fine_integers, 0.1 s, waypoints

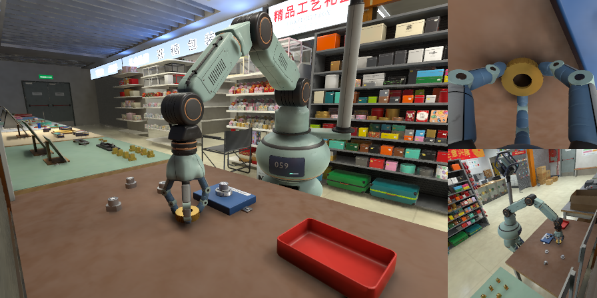R 564 -164 15, 0 0 -100, -5 100 0, 51, tips 0 -33 146, 28 17 146, -29 17 146. Base. Camera 1007 132 280, -90 -39 -20, -40 92 -1
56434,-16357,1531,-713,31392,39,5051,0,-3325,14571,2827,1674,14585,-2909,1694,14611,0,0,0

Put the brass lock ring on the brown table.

56358,-16340,1344,-740,31409,58,4941,0,-3491,14576,2944,1721,14640,-3014,1748,14667,-56,-30,0
